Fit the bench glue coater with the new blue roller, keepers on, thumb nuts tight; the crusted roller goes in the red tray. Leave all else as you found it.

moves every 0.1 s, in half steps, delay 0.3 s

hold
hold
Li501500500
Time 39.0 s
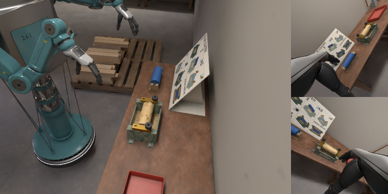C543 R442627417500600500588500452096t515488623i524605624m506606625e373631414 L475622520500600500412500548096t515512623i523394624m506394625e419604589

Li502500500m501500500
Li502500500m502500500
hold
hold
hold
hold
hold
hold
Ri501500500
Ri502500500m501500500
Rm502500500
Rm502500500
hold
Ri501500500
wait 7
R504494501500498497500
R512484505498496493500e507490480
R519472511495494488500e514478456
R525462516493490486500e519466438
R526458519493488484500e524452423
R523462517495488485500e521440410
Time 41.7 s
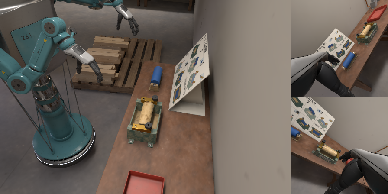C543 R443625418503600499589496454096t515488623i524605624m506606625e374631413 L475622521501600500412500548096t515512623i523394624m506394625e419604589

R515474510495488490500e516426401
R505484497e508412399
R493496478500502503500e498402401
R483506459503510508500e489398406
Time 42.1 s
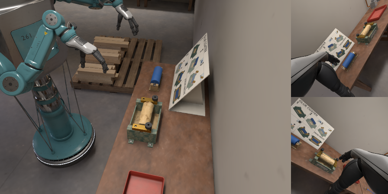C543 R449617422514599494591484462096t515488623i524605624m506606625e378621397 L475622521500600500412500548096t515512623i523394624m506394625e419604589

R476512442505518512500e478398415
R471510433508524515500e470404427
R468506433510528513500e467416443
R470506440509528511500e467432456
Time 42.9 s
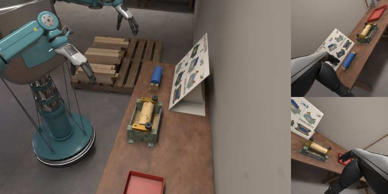C543 R440618403502600498581497442096t515488623i524605624m506606625e372584364 L475622520501600500412500548096t515512623i523394624m506394625e419604589

hold
R500500500
R500506500e503516503 L500506500e501506498
R500518500e506548505 L500518500e503520497
R500534500502500501500e510580506 L501534498e504540495
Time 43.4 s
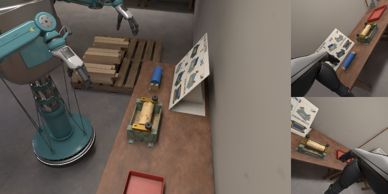C543 R438618400500600500578500438096t515488623i524605624m506606625e369580362 L475622520501600500412500548096t515512623i523394624m506394625e419604589

R501550498e512596508 L501548498e502554494
R501560498e512600508 L501558498e498560493
R502558501e511594509 L502556501502500501500e498560493
R502548501e512580508 L500548500e500554494
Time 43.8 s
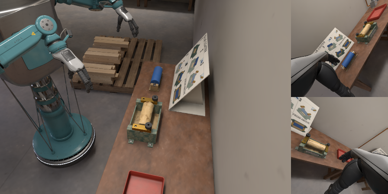C543 R438622400500600500578500438096t515488623i524605624m506606625e370589362 L475626520501600500412500548096t515512623i523394624m506394625e419608588

R500542500e512572508 L500542500500500500500e500550494
R498542499e512570508 L500542500e498550496
R500540500e513570509 L500540500e501550496
R500538500e515568507 L500538500e502550494
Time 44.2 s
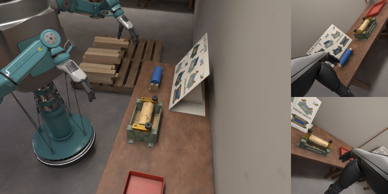C543 R438634400500600501578501438096t515488623i524605624m506606625e372608364 L475637520500600501412500548096t515512623i523394624m506394625e419621587

R500532500e516552500 L499532502e504548495
R499520502e515528495 L499520502e507538495
R499504502
hold
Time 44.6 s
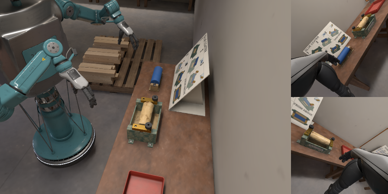C543 R438642400500600501578501438096t515488623i524605624m506606625e374623365 L475646520500600501412500548096t515512623i523394624m506394625e419631586

hold
L500502500500500500500
L500502500
hold
